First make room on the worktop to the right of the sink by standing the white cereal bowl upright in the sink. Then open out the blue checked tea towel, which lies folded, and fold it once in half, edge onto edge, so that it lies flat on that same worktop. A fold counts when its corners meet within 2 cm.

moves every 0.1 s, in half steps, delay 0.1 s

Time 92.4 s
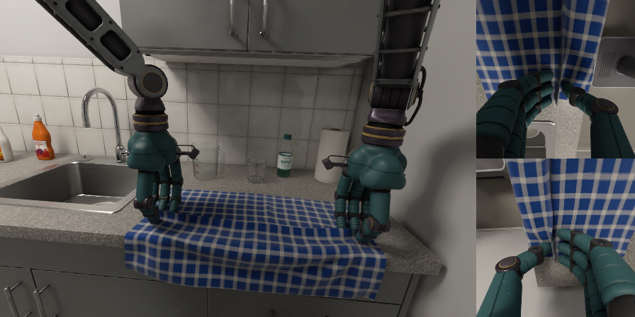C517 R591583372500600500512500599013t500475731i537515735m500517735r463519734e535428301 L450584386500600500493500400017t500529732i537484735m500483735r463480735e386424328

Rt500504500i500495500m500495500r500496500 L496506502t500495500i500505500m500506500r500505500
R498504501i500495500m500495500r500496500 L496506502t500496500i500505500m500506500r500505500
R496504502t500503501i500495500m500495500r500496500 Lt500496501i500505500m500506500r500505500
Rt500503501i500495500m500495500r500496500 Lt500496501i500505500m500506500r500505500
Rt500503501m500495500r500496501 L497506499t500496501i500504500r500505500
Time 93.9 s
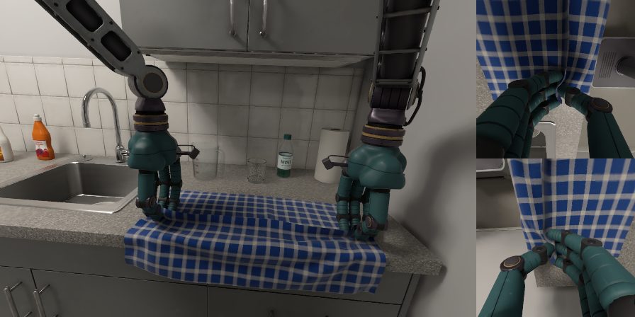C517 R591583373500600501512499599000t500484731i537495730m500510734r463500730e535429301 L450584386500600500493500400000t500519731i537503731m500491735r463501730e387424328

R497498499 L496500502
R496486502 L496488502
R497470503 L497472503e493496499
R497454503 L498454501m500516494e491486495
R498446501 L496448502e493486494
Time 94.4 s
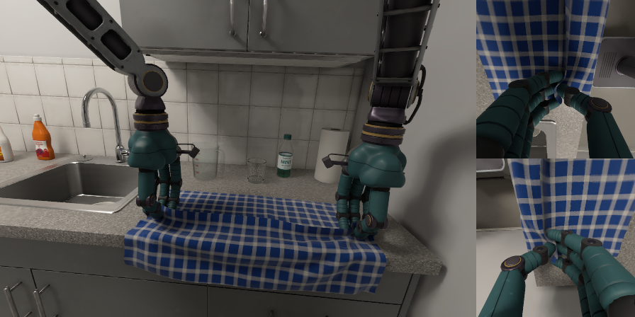C517 R591581373500600501512499599000t500486730i537494730m500512736r463499730e535426300 L450582387501600501493501400000t500517731i537504730m500490736r463501730e385421327

R498452501m500483494 L496454502e497490497
R498470501 L498472501e498502501
R499486503 L498486501e502506504
L497496499e504512505
Le504510505
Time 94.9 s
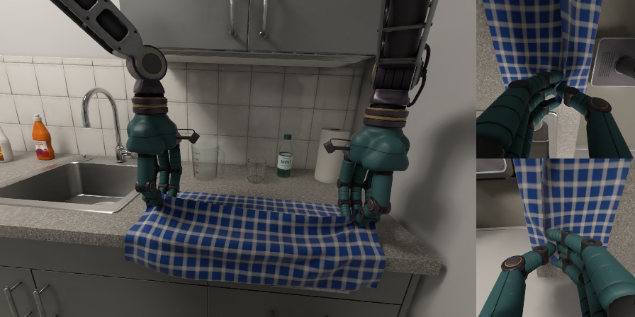C517 R591573374500600501512499599000t500487730i537495730m500513736r463499730e534423299 L450574388500600501493501400000t500516730i537504730m500489736r463501730e384418325

hold
hold
hold
R497496497
R496496495 L497498497
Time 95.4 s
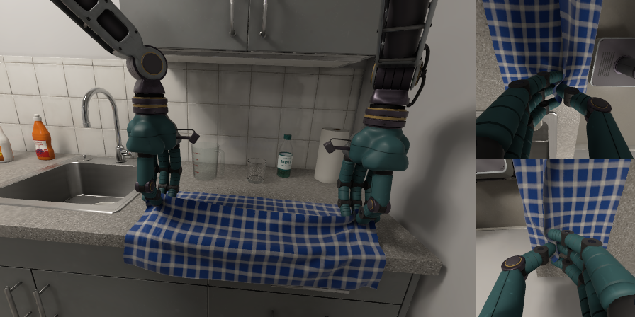C517 R591573374500600501512499599000t500487730i537495730m500513736r463499730e534423299 L450574388500600501493501400000t500516730i537504730m500489736r463501730e384418325

L495496498
hold
hold
hold
hold
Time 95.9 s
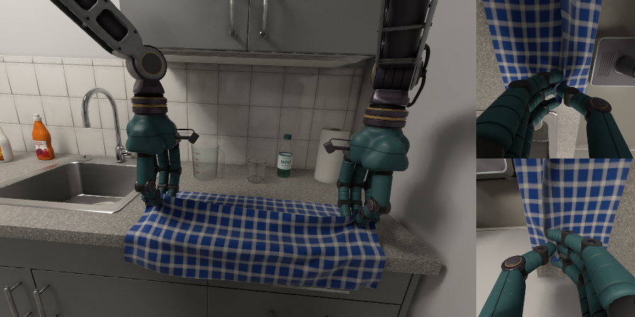C517 R590573374500600501512499599000t500487730i537495730m500513736r463499730e534423299 L449574388500600501493501400000t500516730i537504730m500489736r463501730e383418325

hold
hold
hold
hold
hold
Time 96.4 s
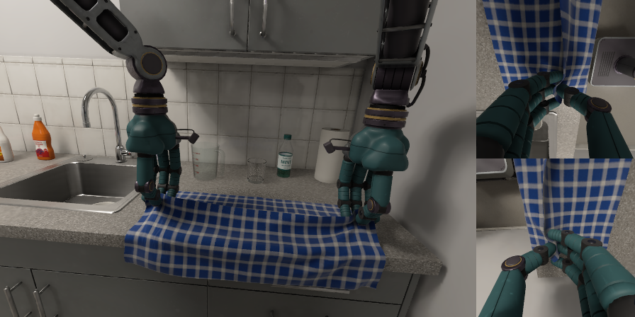C517 R590573374500600501512499599000t500487730i537495730m500513736r463499730e534423299 L449574388500600501493501400000t500516730i537504730m500489736r463501730e384418325

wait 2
R498480505506500499500 L498482501506500499500
R499464513513498499500 L501466506513500499500
R499444522519496498500 L500444511522500500500
R498434525525494498500 L499430513525500498500
R499426533529494496500 L500424520528500499500
R500424537530496498500 L500422526530500498500e517442454
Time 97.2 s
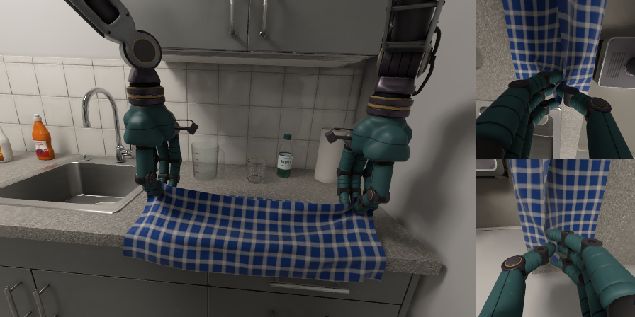C517 R591563380502599515509485598000t500487730i537495730m500513737r463499730e535411289 L450563391502599516493516401000t500516730i537504730m500489736r463501730e385403316

R500424546530498498500 L503422533530500498500
R501426549530498498500 L502424540528500499500
R501424554530498500500 L501424549529500501500
R502428556530500500500 L501428554530500500500
R504436561530500500500 L503436558530500498500
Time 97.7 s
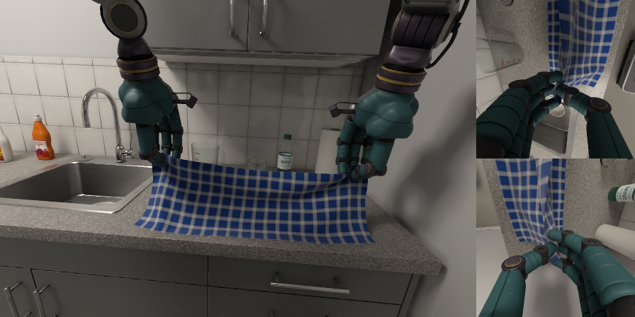C517 R591545393503592539506461592000t500487730i537495730m500513737r463499730e538403278 L450545403503592540494540409000t500516730i537505730m500489736r463501730e391390304

R501448565530500498500 L503448562528500499500
R502464566525500498500 L500464567526498500500
R500476567523500499500 L503476568522500500500e559516495
R501488569522500500500 L503486568520500500500e560524503
R502494566520500500500 L501492569520500500500e567530504
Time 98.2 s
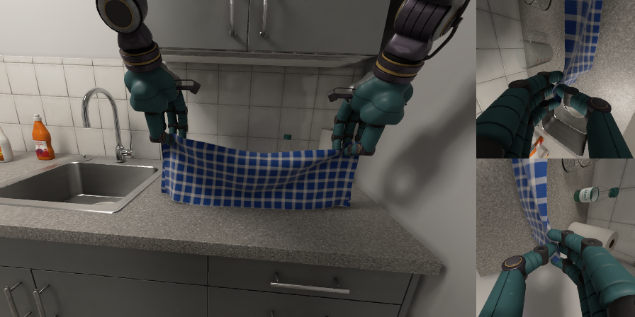C517 R593535411504582558506442581000t500487730i537495730m500513737r463499730e543406276 L452535420505582557494558418000t500516730i537505730m500489736r463501730e401390300

R501496565519500498500 L501498565520500500500e578536499
R502498560519500498500 L502498560519498498500e581540496
R499498548514500498500 L501498549517498499500e576538494
R499498533511500500500 L500496535513500499500e565534494
R499494518508500499500 L499496518t500484493e546524496
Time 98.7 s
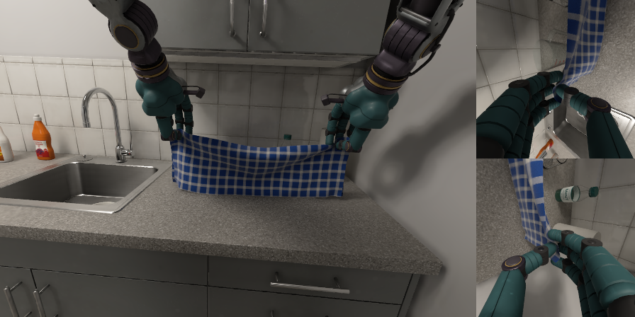C517 R594534426504574567505433574000t500487730i537495730m500513737r463499730e548415279 L453535436505573568495568427000t500515730i537505730m500489736r463501730e415396299

Le528516499
hold
hold
hold
hold
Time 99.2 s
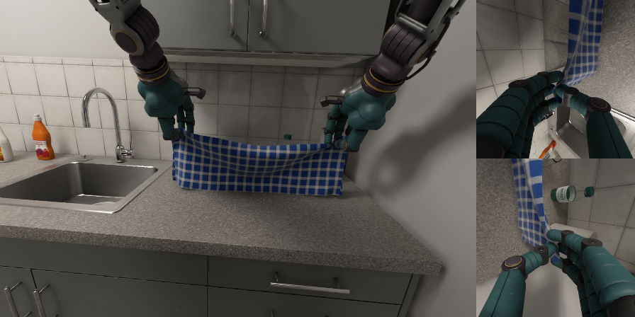C517 R594534428505572569505431572000t500487730i537495730m500513737r463499730e549416279 L453534437505572569495569428000t500515730i537505730m500488737r463501730e419397298

hold
R496494500
hold
hold
R497496497
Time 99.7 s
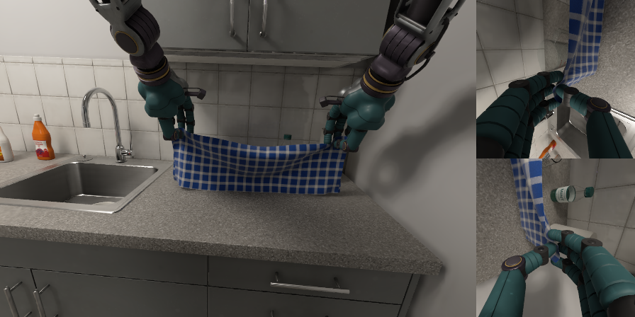C517 R594534428505572569505431572000t500487730i537495730m500513737r463499730e549416279 L453534438505572569495569428000t500515730i537505730m500488737r463501730e419397297

hold
hold
hold
hold
hold
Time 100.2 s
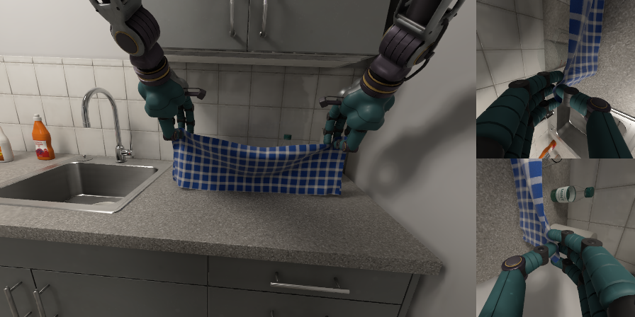C517 R594535428505572569505431572000t500487730i537495730m500513737r463499730e549416279 L453534438505572569495569428000t500515730i537505730m500488737r463501730e419397297

hold
hold
hold
hold
R497498482498500501500 L495500483498500501500
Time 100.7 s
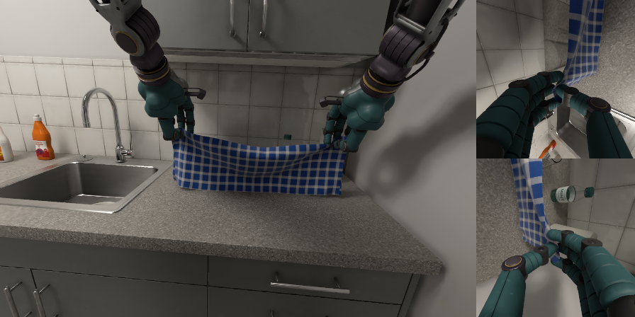C517 R594535428505572569505431572000t500487730i537495730m500513737r463499730e549416279 L453534438505572569495569428000t500515730i537505730m500488737r463501730e419397297

R497500467496500500500 L492504466496500500500
R497504447494500501500 L491508447494500501500
R496508439490500502500 L491512439492500501500
R500520433487500501500 L491524434489500500500
R497534438487500501500 L491536439487500501500
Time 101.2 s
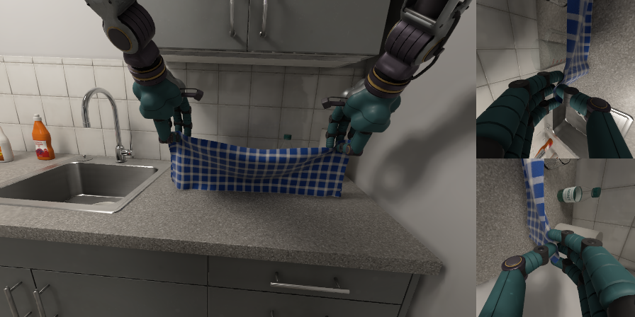C517 R593537418504575566505434575000t500487730i537495730m500513737r463499730e548411274 L452537427505575566495566425000t500515730i537505730m500488737r463501730e418393294

R496548439486500502500 L491550443486500502500
R495556443485500500500 L493560442486500502500
R495560443485500500500 L495564441485500500500e477520534
R494562444486500502500 L493566442485500500500e478522535
R496560445486500502500 L492564447486500502500e479524537
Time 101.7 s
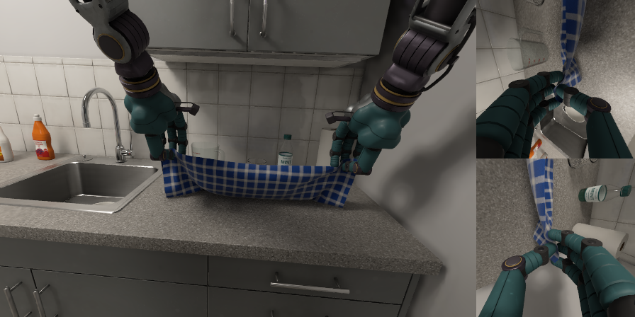C517 R593551403504582556506443582000t500487730i537495730m500513737r463499730e549411274 L451551413504582557494557418000t500515730i537505730m500489737r463501730e416395297

R493560449487500501500 L494566446486500502500e485528537
R493564449487500499500 L493566449487500499500e487530536
R493564449485500500500 L493566449487500499500e487532536
R495554452485500500500 L493560449487500499500e488530533
R495546452487500501500 L494552450487500501500e487526530
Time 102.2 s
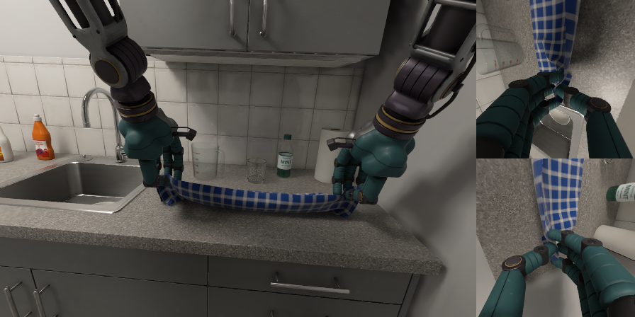C517 R592568390503588547506453588000t500487730i537495730m500513737r463499730e549415278 L450568400503588547494548412000t500515730i537505730m500488737r463501730e416400302

R495538452489500500500 L495540452489502500500e487520525
R496530454491500499500 L494532455491500499500e489516520
R496522456491500499500 L494526455491500499500e492514517
R496520456492500501500 L494526455492500501500e490514517
R493516464494500501500 L494520461494500501500e491512515
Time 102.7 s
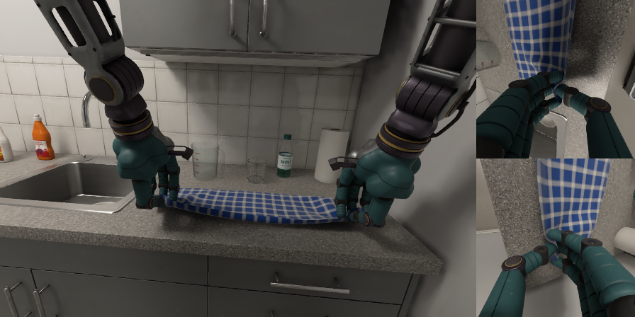C517 R591578379503592540506460591000t500487730i537495730m500513737r463499730e549416278 L449578389503592540494540409000t500515730i537505730m500488737r463501730e417402303

R496512471496500500500 L496514469496500500500
R497504482 L497508482
hold
R497496497498500501500 L498498496
R497496499 L497496497498500501500
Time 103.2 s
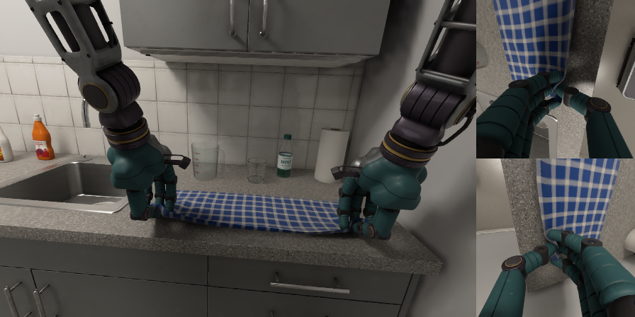C517 R591580374503593538506462592000t500488730i537495730m500513737r463499730e549416278 L449581384503592538494538408000t500515730i537505730m500488737r463501730e418403303

hold
hold
L497498497
hold
hold
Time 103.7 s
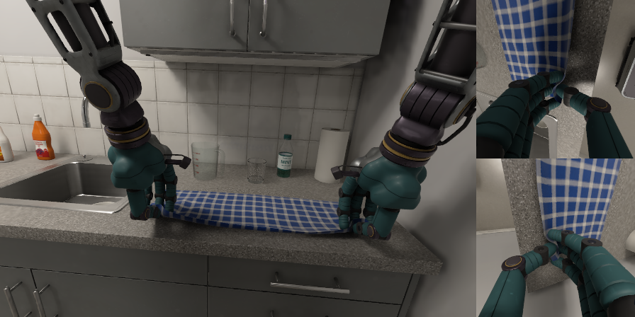C517 R591580374502593537506463593000t500488730i537495730m500513737r463499730e549416278 L449581384502593537493537407000t500515730i537505730m500488737r463501730e416403305

R499494498
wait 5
R498494496t500510495i500505502m500487494r500504502 L498496494t500489494i500496501m500513494r500496501
R498494494t500489500i500526505m500508498r500521504 L497494493t500509500i500474505m500491498r500480504
R497492493t500470502i500547505m500526499r500542505 L497494493t500525502i500454506m500467500r500459505
R497492493t500459503i500551503m500535499r500547503 L497494493t500536503i500449503m500459499r500452503
R497492493497500499500 L497494493t500533502r500465501
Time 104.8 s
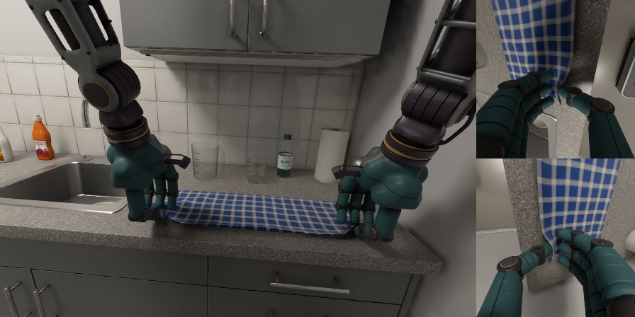C517 R591580373503593537506463593040t500465731i537535735m500534736r463534735e549415277 L449581383503593537493537407042t500534732i537466736m500463736r463467735e417402304

R497492493t500479501i500518500m500519499r500519500 L497494493497500499500t500522500i500482499r500480499
R497496493t500486500 L497496493t500516500m500495499
R497496493t500488500 L496498495t500513500r500497500
R497498493t500489500 L499498492t500511500i500499500
R498496490t500490501 L498498490t500510501
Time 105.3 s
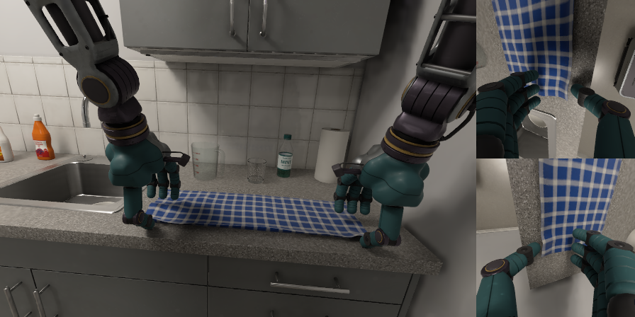C517 R591579372503593536506464593078t500446731i537552735m500553735r463553735e548414278 L449579382503593536493536407078t500554731i537448735m500447735r463447734e413401305

R498494486498500501500 L496496486498500501500
R496492480t500493501 L496494480t500507501
R494486470496500502500 L494488470496500500500
R495480458496500500500 L495482458496500500500t500503501
R496476454494500501500t500502500 L494478455496500500500t500498500
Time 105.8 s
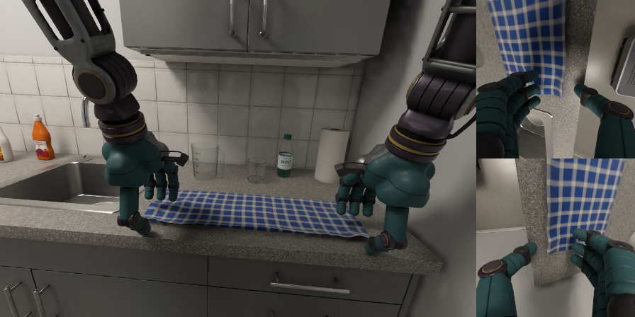C517 R591577366503594533507466594086t500439732i537552735m500553735r463553735e547410275 L448578377502594534493534406086t500562732i537448735m500447735r463447735e410398304

R495474457494500501500t500505500 L495478452494500501500t500495500
R495472458494500501500t500506500 L495474457494500501500t500494500
R496466460494500501500 L495470458494500501500
R495454458 L495456458494500501500
R495440458496500502500 L495442457
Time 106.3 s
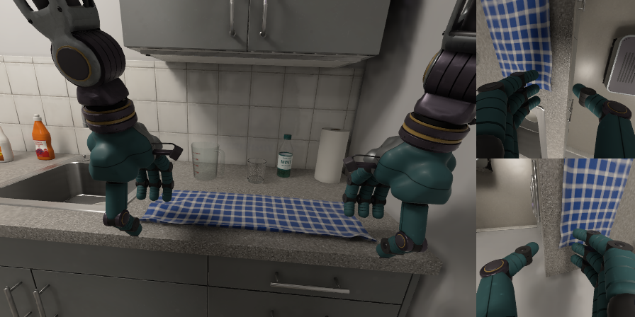C517 R590570356503595530507470595080t500444732i537552735m500553735r463553735e544402270 L447571366502595530493530405081t500556732i537448735m500447735r463447735e404391300

R495426457496500502500 L495426457
R495416457496500502500 L494416455496500500500e430458480
R496412454496500500500 L494412455e425460478
R495412457496500500500 L493414457
R494420461494500502500 L495422458494500502500
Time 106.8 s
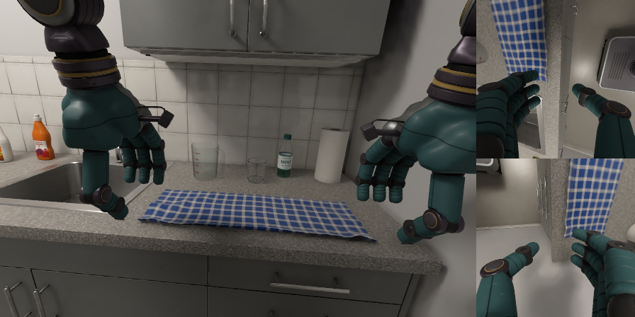C517 R589550345503596528507472596080t500444732i537552735m500553735r463553735e537387258 L446551355503596529493529404080t500556732i537448735m500447734r463447735e389378290

R497430467 L496430465
R498448475496498502500 L497446473
R499464483 L498464481496500500500
R498480490 L498480490
R498490496
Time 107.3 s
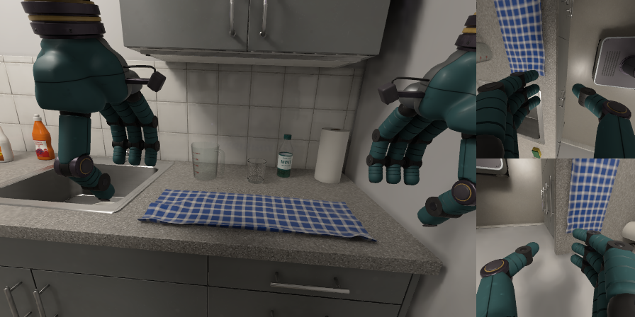C517 R589539339502596526506474596080t500444732i537552735m500553735r463553735e533381251 L446539349502596526493526404080t500556732i537448735m500447734r463447735e380373284

hold
hold
hold
R496506506497500499500 L499508507498500501500
R496518517494500501500 L501520517496500500500
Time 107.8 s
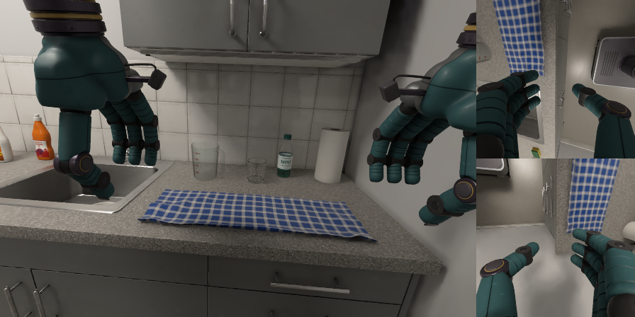C517 R589539340502597526506474596080t500444732i537552735m500553735r463553735e533381252 L446540350502597525493526404080t500556732i537448735m500447734r463447735e380373285

R496538532489500500500 L504538531489500500500
R497550543486500502500 L506550541487500499500
R495562550483500501500 L508562549483500501500
R495570554482500499500e500574611 L508570553483500501500
R494574557482500499500 L508572555482500499500
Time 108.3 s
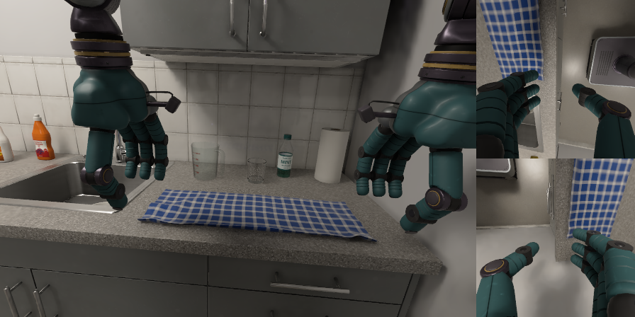C517 R588553350500599513507487599080t500444732i537552735m500553735r463553735e535394272 L448554360500599512493512401080t500556732i537448735m500447734r463447735e383388303

R495574559482500499500 L506574556482500499500
R496572558481500497500 L506572556484500498500
R496572556484500498500 L508572553484500498500e504608576
R495566545488500497500 L505566543488500498500e506596560
R497560529492500497500 L502560530493500499500e508580544
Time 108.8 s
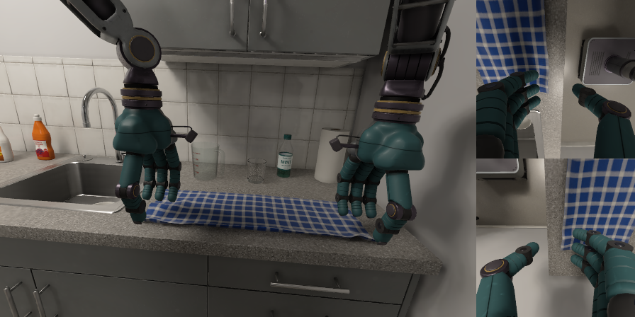C517 R588573364499600495507505600080t500444732i537552735m500553735r463553735e534418296 L451573373499600495493495400080t500556732i537448735m500447734r463447735e384413323

R497548512 L503548512e511552526
R498538501 L499538503e511532515
R498526496 L497528497e510520509
R497520497 L498522496e509518507
R497510497 Le507514506
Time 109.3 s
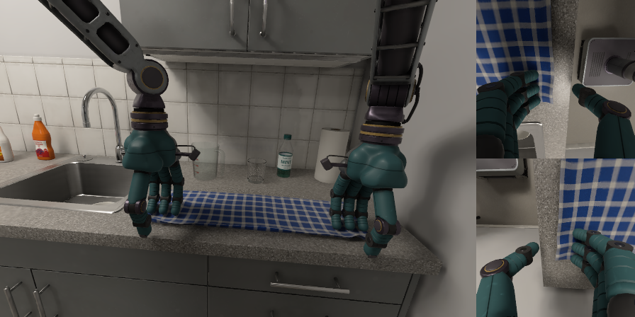C517 R588582366500600495507505600080t500444732i537552735m500552735r463552734e534426300 L451583375500600494493494400080t500556732i537448735m500448734r463447734e386421327

L499504498
Ri500501500
Rr500502501
R498506496r500503501 Li500499500
Ri500502500m500502501 Lm500499501r500498501
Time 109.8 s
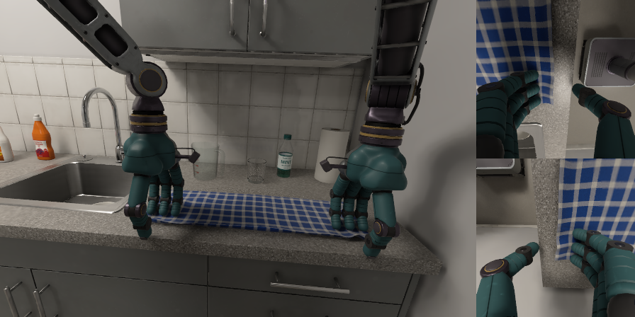C517 R588583366501600496507503600079t500444732i537552735m500552734r463551734e534425300 L451583375499600496493496400080t500556732i537448734m500448734r463448734e386421326

R498504494 L498504496
Rr500504501 L499504494
R498504490r500504501 L497504488497500499500m500498500r500497501
R499504487m500502500r500504501 L497504482i500498500
R497504484m500502500 L497506477r500498501
R497504482i500499500r500503501 L498506475i500500501
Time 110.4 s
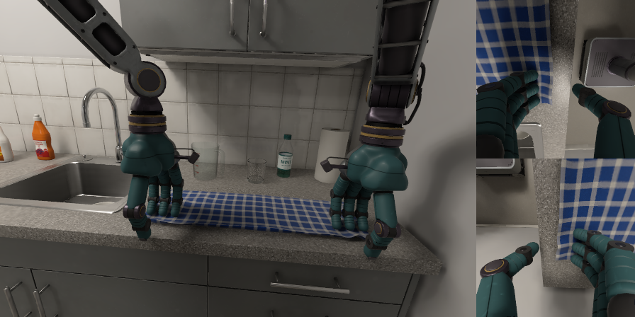C517 R588583365501600497507503600081t500444732i537553735m500554735r463554734e534424299 L451584373500600497493497400082t500556732i537446734m500446735r463445734e387419326

R498504481 L497504473i500501500r500501501
R497504482r500500501 L495504474r500502501
R497504484r500498501 L496506480
Rm500499500 L496504484i500501500r500503501
Rr500496500 Li500501500m500501500r500504500
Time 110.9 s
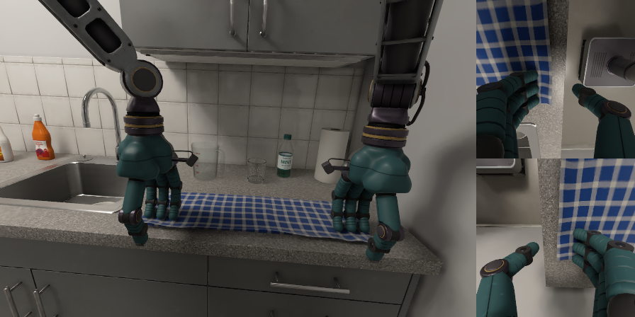C517 R588583363501600497507503600082t500444732i537553735m500554735r463557735e534422298 L451583369499600497493497400082t500556732i537447734m500446735r463444735e387417324

Rr500496500
Rm500498500r500495500 Lr500504500
hold
Lm500501500r500503501
Rr500497501
Lm500502500
L498502494t500502500i500497500m500499500r500499501
Rm500499500r500498500 L497490499t500508499i500490500m500492500r500491500
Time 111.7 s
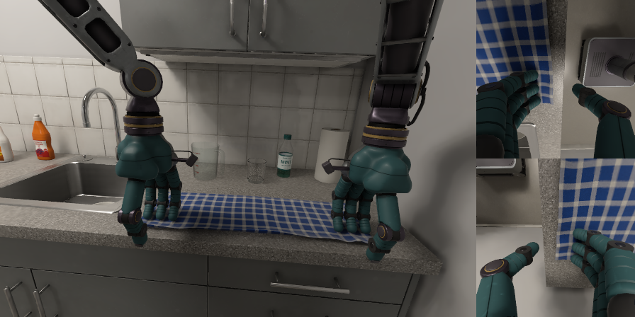C517 R588583363501600497507503600080t500444732i537553735m500553735r463553735e534422298 L451583369499600497493497400081t500556732i537447734m500447735r463448735e387417324

Rr500498500 L497476503t500513500i500483500m500484500r500484500
R496504491 L495460524t500517500i500482500m500481500r500476500
L492452543496500500500t500519500i500483500m500482500r500480500
L485462567494500501500r500488500
L482478586491500499500
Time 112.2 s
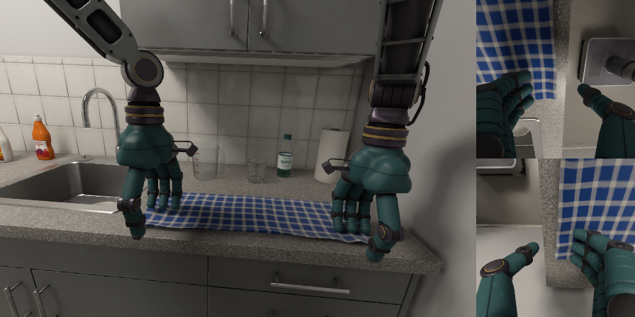C517 R587583363501600497507503600080t500444732i537553735m500553735r463552734e534422298 L450576375499600495493495400121t500575732i537425735m500426735r463424735e383417325

Rr500500501 L479490598491500499500t500503500i500498500r500500499
L478494601494498501500e500586537
L479494598496498500500
R499504492i500501500 L480494596496500500500
Rr500501501 L482496586498500501500
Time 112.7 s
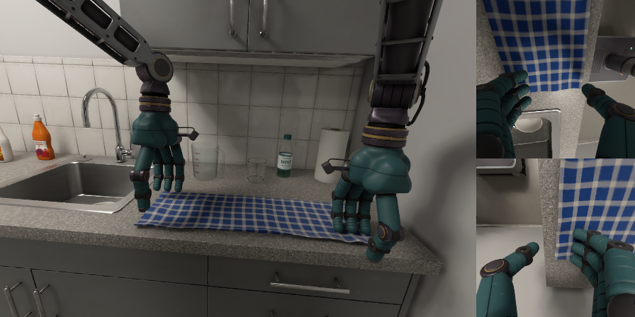C517 R587583363501600497507503600079t500444732i537552735m500552734r463551735e534422298 L445574399499599486493486401129t500580732i537422735m500422735r463423734e384438334

Rr500501500 L486502569500500500500
Rm500501500r500502500 L490516543503500501500
L493528525
L497534508
Rr500502501 L497532499
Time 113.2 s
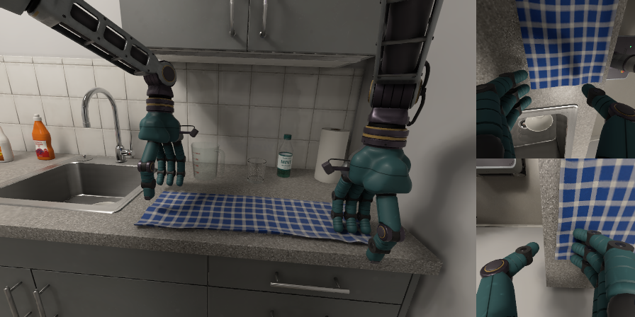C517 R587583363501600497507503600080t500444732i537553735m500553734r463552734e534422298 L443578412499599483493483402130t500580732i537422735m500422735r463423734e389452336

L498520490
R498504494r500502501 L497508484
L498500481500500500500
L498500481m500501500
Ri500499500r500502501 L498500481
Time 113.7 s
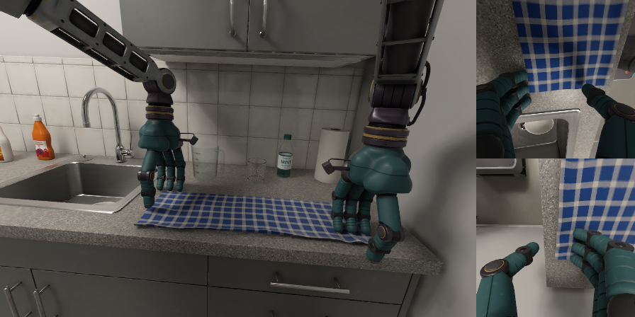C517 R587583363501600496507504600080t500444732i537553735m500553734r463552734e534422298 L443582410499599485493485401131t500580732i537422735m500421734r463423734e387449336

L496500480
L496498480i500501500
Rr500503502 L497498482m500502500
L496498486
hold
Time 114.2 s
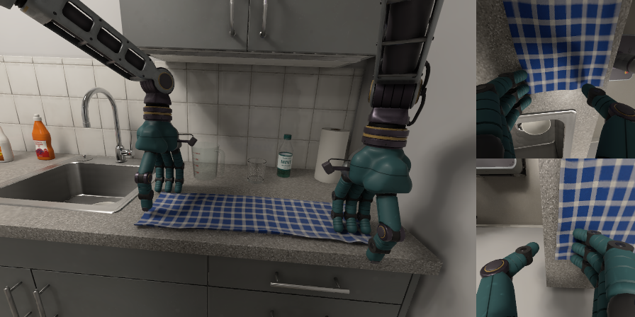C517 R587583363501600496507504600080t500444732i537553735m500553734r463552734e534422298 L443582406499599486493486401130t500580732i537421735m500422734r463423734e385445335

Rm500501501 Li500502500
Rr500504501 Lm500500501
hold
L499492498t500496500i500505500m500505500r500504500
L498480501t500495500i500503500m500503500
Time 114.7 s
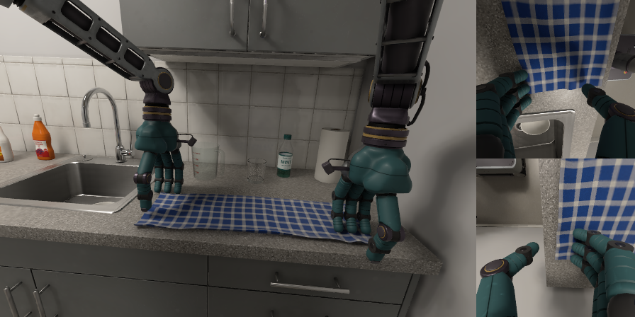C517 R587583363501600497507503600080t500444732i537553735m500553735r463552735e534422298 L443581405499599485493485401129t500580732i537423734m500423735r463423734e385445335

L499470498502500499500t500487500i500506501m500507500r500507501
L499468487511500500500t500479499i500510500m500510500r500511500
Rm500501500 L499484472519500498500t500502500i500501500m500501500r500501500
Rr500505501 L499504461523500499500t500506500r500497500
L498520464519500498500e489456485
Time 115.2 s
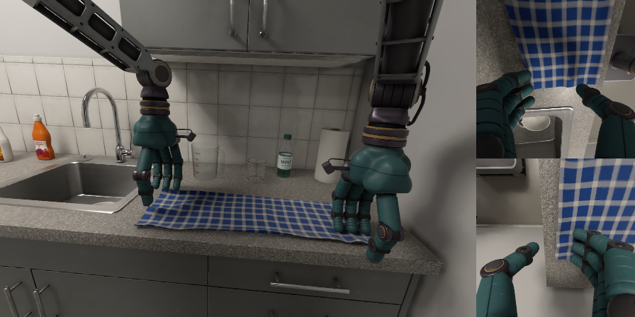C517 R587583363501600496507504600080t500444732i537552735m500553735r463552735e534422298 L442578403499600494493494400109t500568732i537430735m500431735r463431734e382431331

L499526477510500498500
L499526492r500499500
L497522499t500501500
L497516499
R498504494
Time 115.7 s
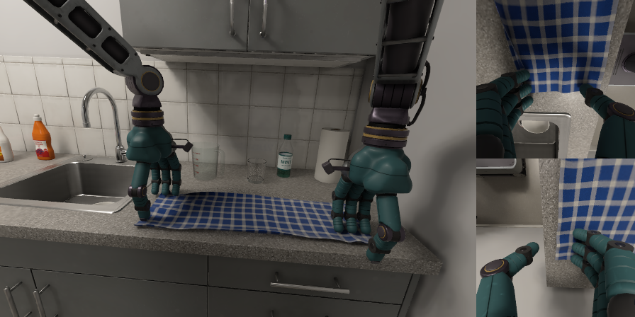C517 R587583363501600496507503600080t500444732i537552735m500553735r463553734e534422298 L443584399500600501493501400118t500575732i537427735m500428735r463427735e382430331

Lt500501500
L498504496
Lm500499500
Lt500504500i500497500m500496500r500497500
L498504494t500509500i500492500m500491500r500493500
L497504493t500510500i500491500m500490500r500494500
Rm500499500 L496504491t500509500i500492500m500491500
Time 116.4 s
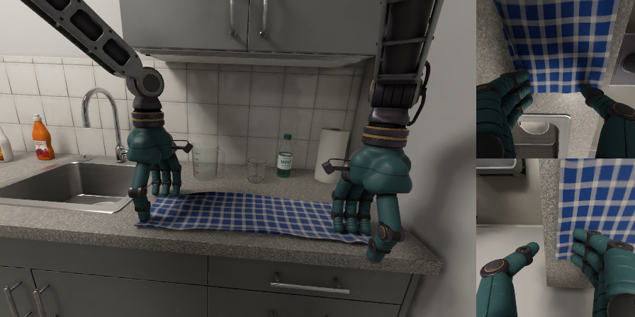C517 R587583363501600496507504600081t500444732i537552735m500553735r463553734e534422298 L443584399501600500493500400126t500579732i537423735m500424734r463423735e382430331

L496504491t500508500
L496504491m500495500
L496504491
L497504493i500499500
Lt500506499i500500499
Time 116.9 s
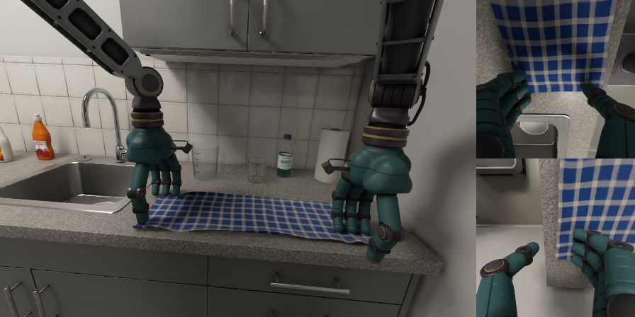C517 R587583363501600496507504600080t500444732i537552735m500553734r463553734e534422298 L443584398501600500493500400134t500582732i537418735m500419735r463421735e381429331

Li500501500m500497500
Lt500502500i500499500m500498500
Lt500496500i500501500m500501500r500502500
Rr500504502 Lt500492500i500503500m500503500r500503500
R498496494 L497496497t500490500i500504500m500504500r500504500
